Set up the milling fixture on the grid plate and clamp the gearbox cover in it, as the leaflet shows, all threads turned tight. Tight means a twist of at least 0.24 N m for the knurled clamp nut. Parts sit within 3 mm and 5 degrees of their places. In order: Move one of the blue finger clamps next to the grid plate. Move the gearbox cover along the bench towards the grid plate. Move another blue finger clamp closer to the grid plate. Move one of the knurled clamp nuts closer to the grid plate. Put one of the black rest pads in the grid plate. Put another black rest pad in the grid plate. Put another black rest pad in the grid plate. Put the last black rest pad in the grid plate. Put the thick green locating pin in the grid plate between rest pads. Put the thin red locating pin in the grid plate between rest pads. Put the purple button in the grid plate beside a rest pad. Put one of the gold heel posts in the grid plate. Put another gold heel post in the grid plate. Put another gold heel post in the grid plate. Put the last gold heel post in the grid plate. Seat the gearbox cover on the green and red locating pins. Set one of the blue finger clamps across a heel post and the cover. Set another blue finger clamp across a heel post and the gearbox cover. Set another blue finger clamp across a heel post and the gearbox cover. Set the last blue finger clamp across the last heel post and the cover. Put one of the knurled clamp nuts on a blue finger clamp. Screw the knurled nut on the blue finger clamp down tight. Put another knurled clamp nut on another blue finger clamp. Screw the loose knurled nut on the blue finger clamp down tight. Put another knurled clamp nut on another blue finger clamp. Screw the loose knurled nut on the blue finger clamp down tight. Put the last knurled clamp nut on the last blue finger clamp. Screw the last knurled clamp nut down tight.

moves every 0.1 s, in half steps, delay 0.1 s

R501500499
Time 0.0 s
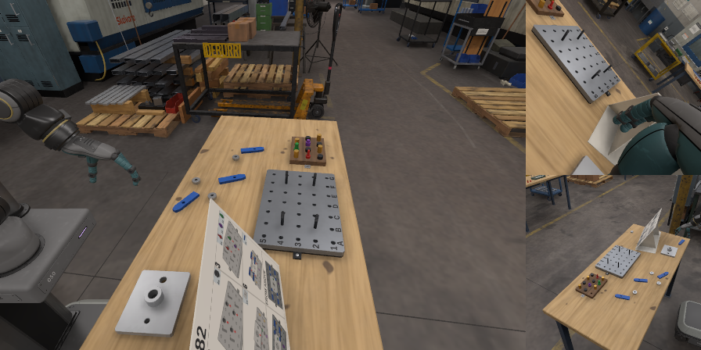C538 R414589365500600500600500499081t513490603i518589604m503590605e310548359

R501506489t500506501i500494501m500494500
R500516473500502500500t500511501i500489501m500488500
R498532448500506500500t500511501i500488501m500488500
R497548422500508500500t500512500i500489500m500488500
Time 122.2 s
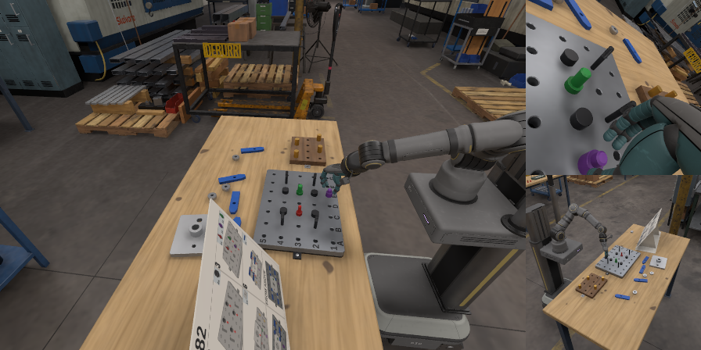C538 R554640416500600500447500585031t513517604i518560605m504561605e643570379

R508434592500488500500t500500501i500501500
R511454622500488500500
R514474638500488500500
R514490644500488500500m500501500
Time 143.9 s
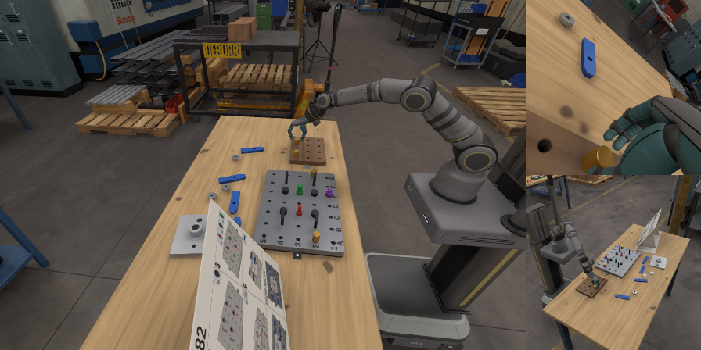C538 R537644503500600500412500547031t513518604i518561605m503561605e620574447

hold
hold
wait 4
R500500497
hold
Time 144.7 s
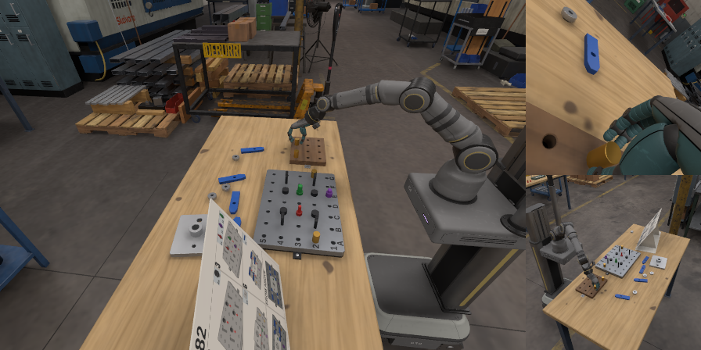C538 R537646503500600500412500547031t513518604i518561605m503561605e619574447

hold
hold
hold
Rt500505500i500495500m500495500
hold
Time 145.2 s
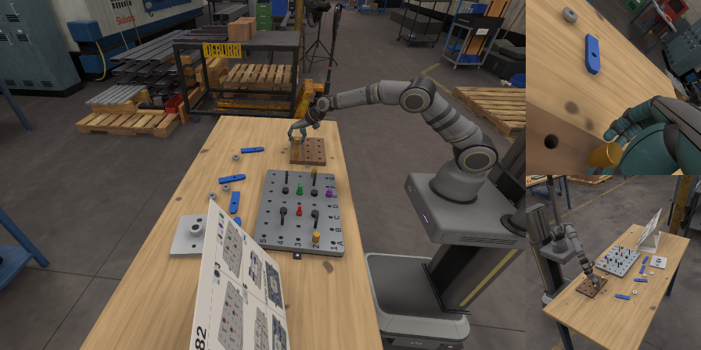C538 R537646502500600500412500547030t513518604i518561605m503561605e619574447

Rt499505500i500495500m500495500
Rt499504500i500495500m500495500
Rt500504500i500495500m500495500
Rt500504500i500495500m500495500
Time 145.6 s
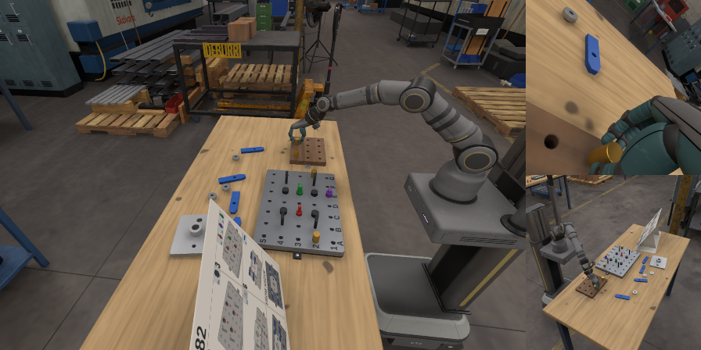C538 R537646502500600500412500547018t513524605i518554605m503555605e619574447

Rt500499500i500495500m500495500
Rt500501500i500499500m500499500
Rt501506498i499497498m501499499
Rt501512497i499495498m501499499
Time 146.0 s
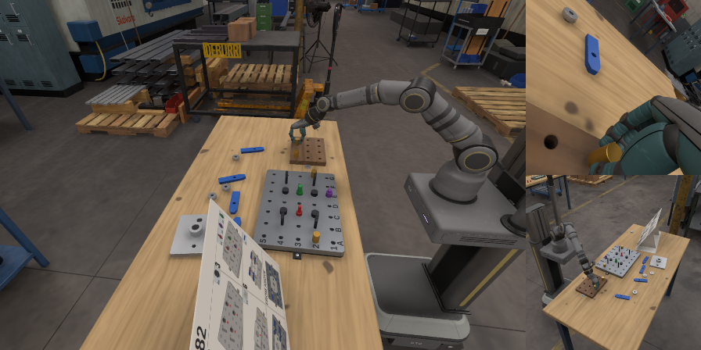C538 R537646502500600500412500547015t513524605i518551605m503551605e619574447

Rt501514495i499493497m500497498
Rt501513496m500496498
R500490500i500492497
R500474500t501511497
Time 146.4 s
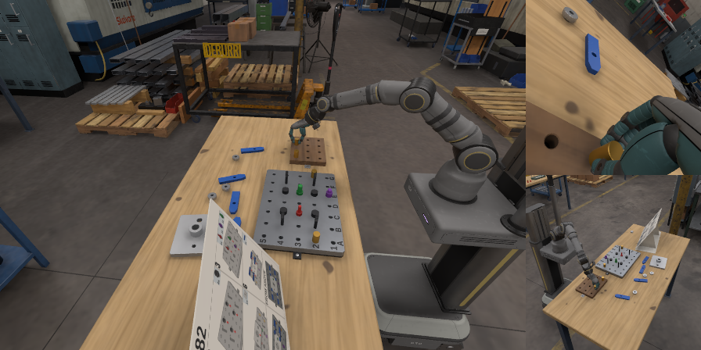C538 R537646502500600500412500547013t513526604i517552605m503552605e619574447

R499452499
R497434494500498500500
R493424474499494499500
R486422445499492499500
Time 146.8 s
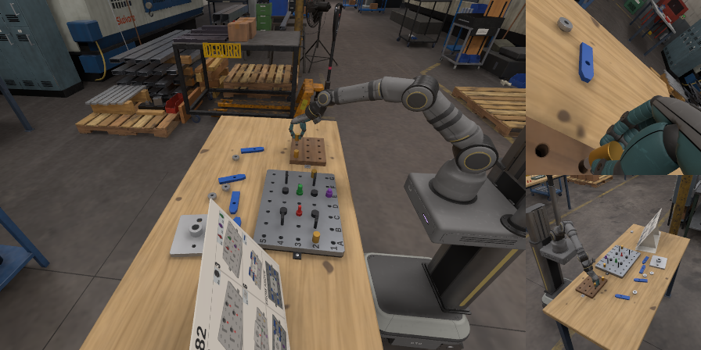C538 R536637501500600500411500546013t513526604i518551605m503552605e621571445

R477432415500492500500
R471454394500490500500
R466478382500490500500
R465498375500490500500
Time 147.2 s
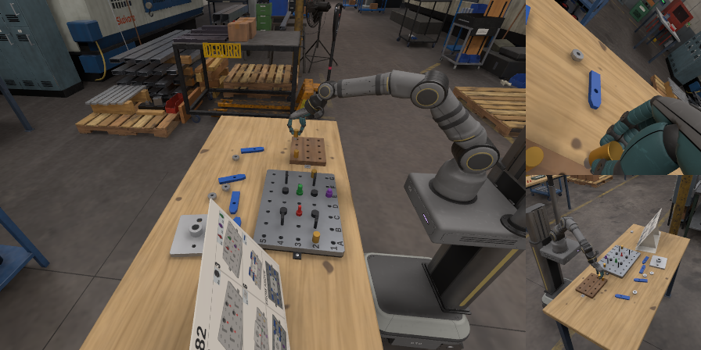C538 R533629488500600500409500542013t513526604i518551605m503552605e622567439

R464510374500490500500
R465516372500490500500
R465522375499490499500
R466528377499490499500
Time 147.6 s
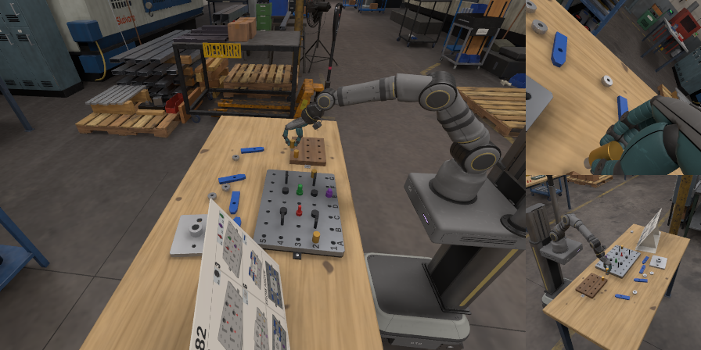C538 R526631464500600500407500536013t513526604i518551605m503552605e622565428

R469532391500492500500
R473536408500492500500
R482538433
R491540460
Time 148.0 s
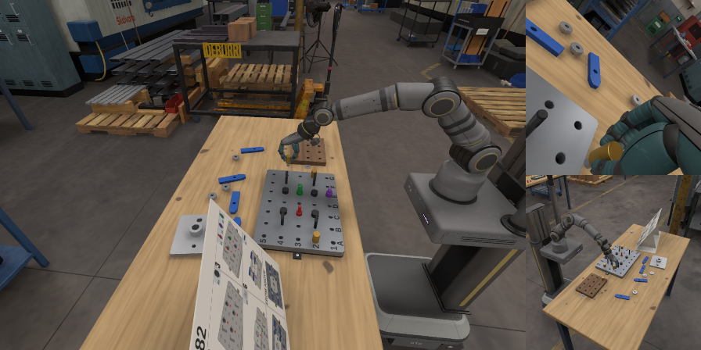C538 R521637448500600500405500532013t513526604i518551605m503552605e619567422

R497532481500498500500
hold
hold
hold
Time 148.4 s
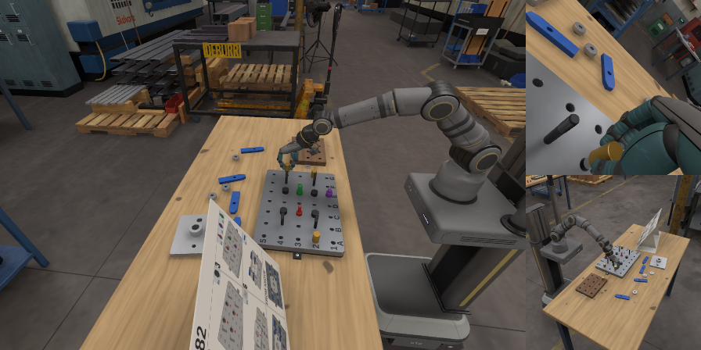C538 R521641445500600500405500531013t513526604i518551605m503552605e618568421

hold
R499502501
R500506500
R500510500
R501512501
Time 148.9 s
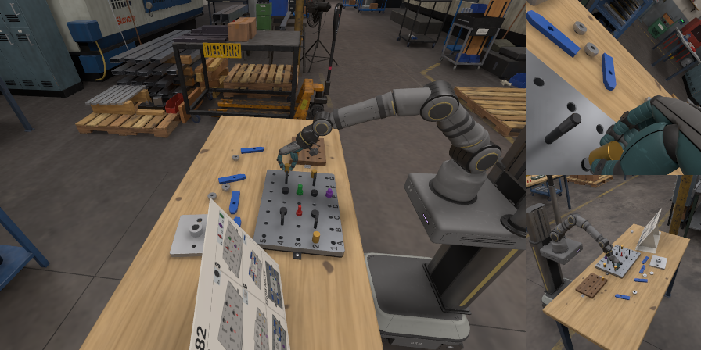C538 R521641445500600500405500531013t513526604i518551605m503552605e618569421

R501514501
R501514501
R501514501
R501514501
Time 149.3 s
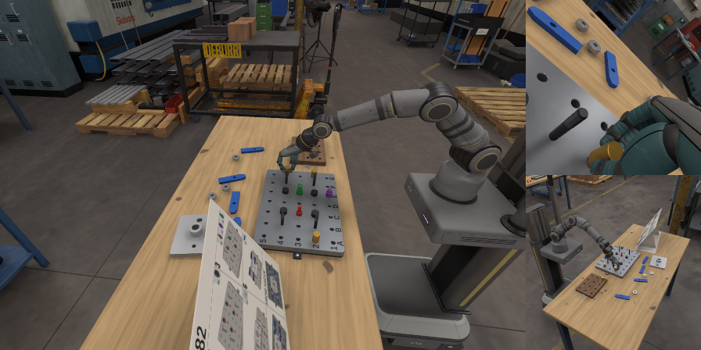C538 R521644445500600500405500531013t513526604i518551605m503552605e617569421

R501512501t500506498i500496499m500498499
Rt500501500i500499500m500499500
Rt500499500i500501500m500501500
Rt500499500i500502500m500502500
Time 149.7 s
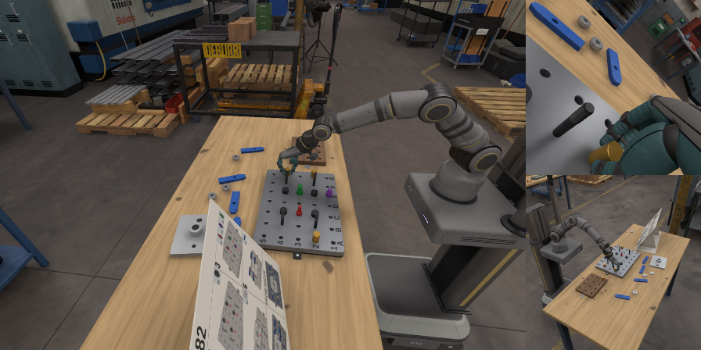C538 R521646445500600500405500531014t513525604i518552605m503552605e617570421

Rt500498500i500502500m500503500
Rt500498500i500503500m500503500
Rt500494500i500507500m500507500
hold
hold
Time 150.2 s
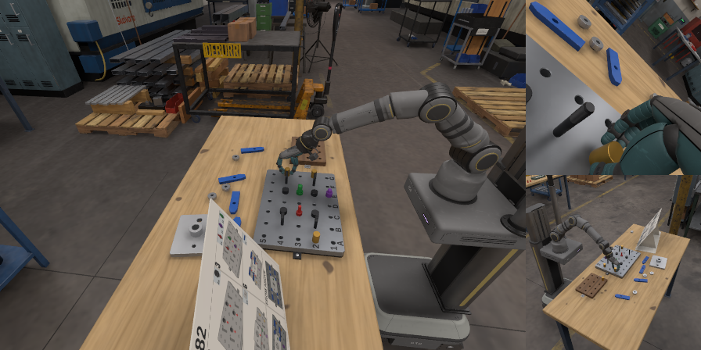C538 R521646445500600500405500531024t513521604i518557605m503558605e617570421

hold
Ri499501500m500501500
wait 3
R499482501
R500462503
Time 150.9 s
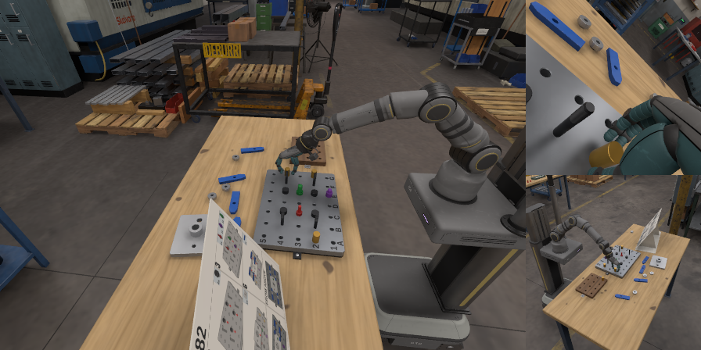C538 R521646445500600500405500531030t513518604i517561605m503561605e617570421

R502438509
R507426520
R520430552
R533448587
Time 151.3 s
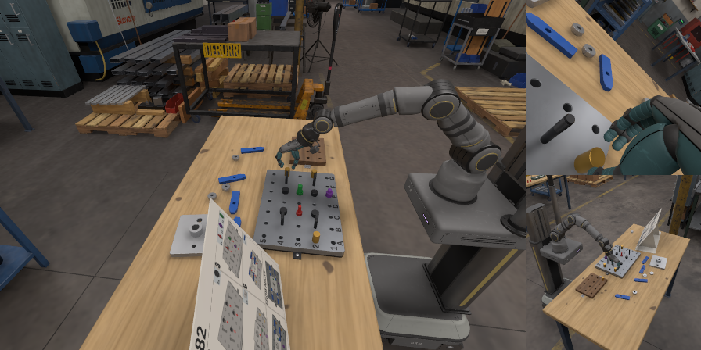C538 R521636447500600500405500531030t513518604i517561605m503561605e620566422

R543480613
R546508623
R544530617
R540544604
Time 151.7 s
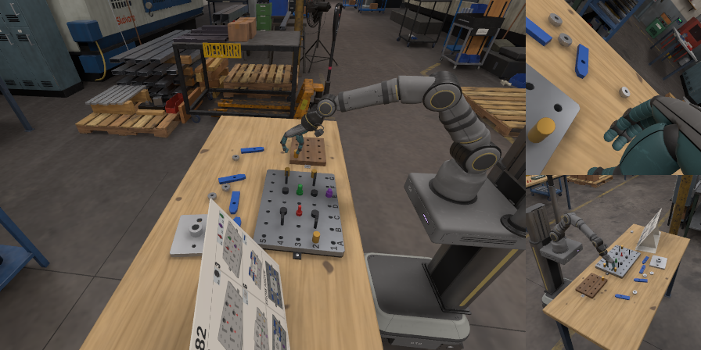C538 R528633465500600500405500531030t513518604i517561605m503561605e623564432

R529550576
R520552549
R509550525
R504544510
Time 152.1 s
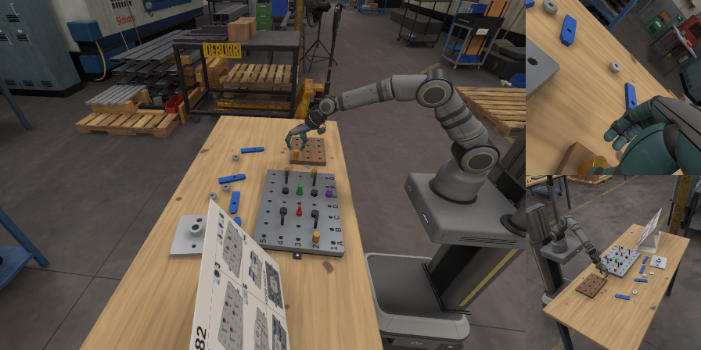C538 R533641477500600500405500531030t513518604i517561605m503561605e623566438

R500530503
R500516500
hold
hold
